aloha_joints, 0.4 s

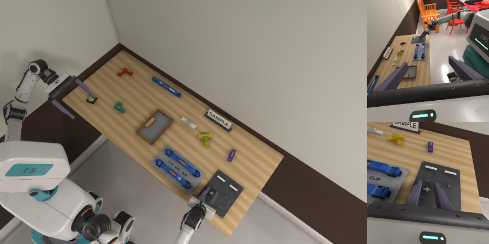R joints 115 110 -124 106 -104 33 4, 466 -571 37, 77 -4 -64, -5 -100 0, 37. L joints 86 45 -43 83 130 -94 140, 452 126 364, -10 -86 -51, -99 10 2, 128. Torso joints 268. Base. Camera 95 -633 1439, 41 24 -88, 48 -87 -2
[1.502, 0.777, -0.745, 1.444, 2.267, -1.646, 2.449, 1.00, 2.012, 1.925, -2.158, 1.856, -1.816, 0.579, 0.066, 0.29, 0.268, 0.000, 0.000, 0.000]

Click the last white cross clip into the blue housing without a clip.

[1.502, 0.777, -0.745, 1.444, 2.267, -1.646, 2.448, 1.00, 1.999, 1.912, -2.194, 1.843, -1.817, 0.529, 0.062, 0.29, 0.268, 0.000, 0.000, 0.000]
